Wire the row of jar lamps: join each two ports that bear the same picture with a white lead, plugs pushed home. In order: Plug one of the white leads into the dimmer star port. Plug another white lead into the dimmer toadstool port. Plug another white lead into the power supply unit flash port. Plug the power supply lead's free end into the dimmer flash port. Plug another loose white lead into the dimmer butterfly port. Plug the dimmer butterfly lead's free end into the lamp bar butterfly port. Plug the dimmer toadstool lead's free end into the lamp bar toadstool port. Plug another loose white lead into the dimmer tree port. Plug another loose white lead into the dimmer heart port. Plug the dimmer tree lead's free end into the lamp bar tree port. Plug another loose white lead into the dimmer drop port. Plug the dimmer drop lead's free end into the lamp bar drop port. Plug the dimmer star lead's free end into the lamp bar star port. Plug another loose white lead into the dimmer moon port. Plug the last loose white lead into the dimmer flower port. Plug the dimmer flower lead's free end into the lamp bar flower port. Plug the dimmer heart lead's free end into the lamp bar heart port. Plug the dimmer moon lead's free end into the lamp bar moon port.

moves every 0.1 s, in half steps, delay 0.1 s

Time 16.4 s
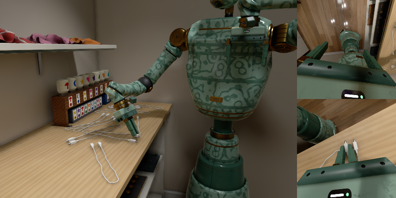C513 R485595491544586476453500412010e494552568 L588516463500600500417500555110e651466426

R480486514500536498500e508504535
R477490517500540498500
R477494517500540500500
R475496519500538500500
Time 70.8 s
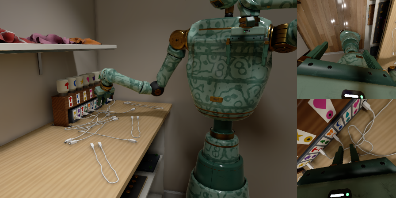C513 R426586586467586538575501566020e511561584 L588516463500600500417500555110e651466426

R522502495500536500500
R522504495500536500500e494502455
R520506495500534498500
R517506496500534498500
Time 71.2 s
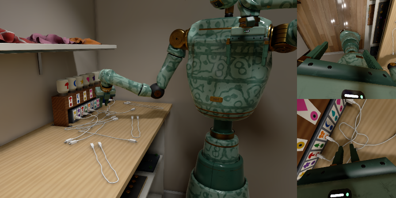C513 R431587585478587545590501543020e511562574 L588516463500600500417500555110e651466426

R517506496500536500500
R515508496500538500500
R514510495500538500500
R514512495500538500500
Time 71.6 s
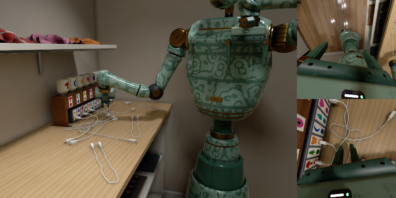C513 R434589584493587549599501513020e508561562 L588516463500600500417500555110e651466426

R511512497500538500500e482488471
R509510496500538500500e479486474
R509510498500538500500
R507510496500534500500
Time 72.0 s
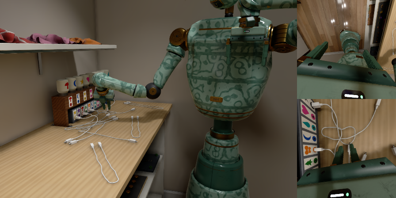C513 R436592584506587549599501488020e505559557 L588516463500600500417500555110e651466426

R507508498500528500500
R504504499500516500500
hold
hold
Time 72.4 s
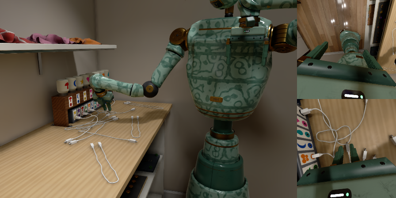C513 R437593583514587547596500471020e501556552 L588516463500600500417500555110e651466426

R500512498500506500500
R501526496502512500500
R500530498502510500500
R502524500
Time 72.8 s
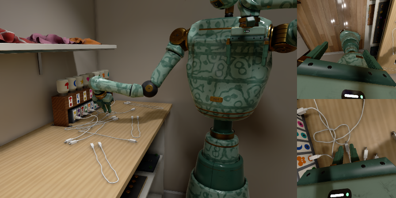C513 R437597583517587547594501466020e500555552 L588516463500600500417500555110e651466426

R502518500
R500512498
R500506500
hold
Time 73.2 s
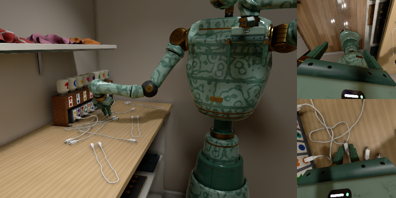C513 R437601583517586547594501465020e500556553 L588516463500600500417500555110e651466426

hold
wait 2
R500500500498500500479
hold
hold
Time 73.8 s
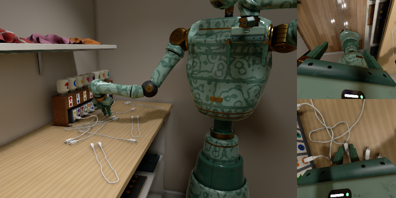C513 R437601583517587547594500465011e500556554 L588516463500600500417500555110e651466426

hold
R500498498
R496492485502500500500
R489482470
